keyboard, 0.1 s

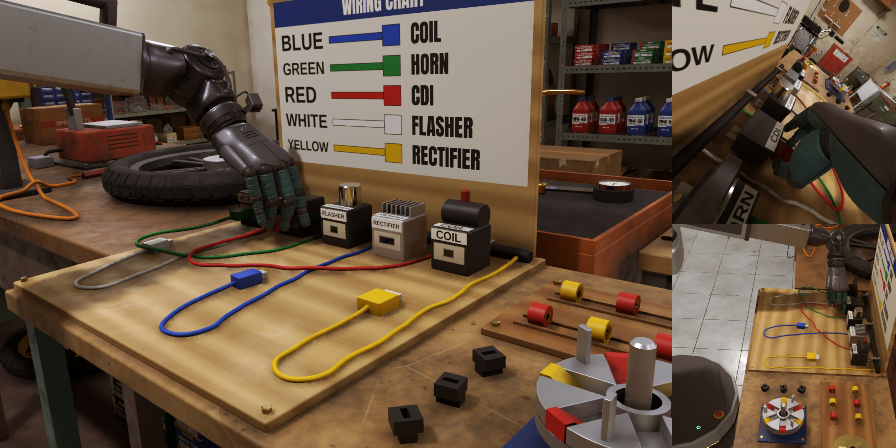R -88 205 819, 11 99 5, 72 -5 -69, 35, tips 12 30 121, 20 93 122, 3 68 124, -12 54 119, -28 63 108. Camera 237, -1 26 97, 100 5 0

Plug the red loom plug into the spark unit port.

> x14
